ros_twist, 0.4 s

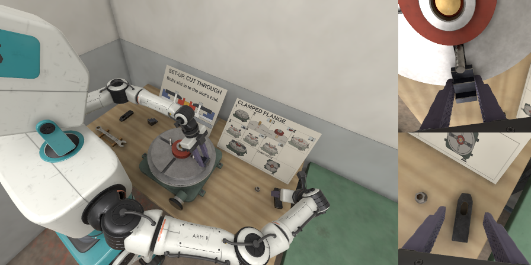R 567 -578 54, 36 20 -91, 48 -88 0, 68. L 442 -212 133, 4 -41 -91, 100 9 0, 36. Base. Camera 59 -430 862, 53 36 -77, 61 -79 6

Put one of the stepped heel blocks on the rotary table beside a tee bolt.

right_twist: {linear: {x: 0.000, y: 0.000, z: 0.000}, angular: {x: 0.00, y: 0.00, z: 0.00}}
right_gripper: {position: 0.068}
left_twist: {linear: {x: 0.000, y: -0.001, z: -0.008}, angular: {x: 0.00, y: 0.00, z: 0.00}}
left_gripper: {position: 0.026}
cmd_vel: {linear: {x: 0.000, y: 0.000}, angular: {z: 0.000}}
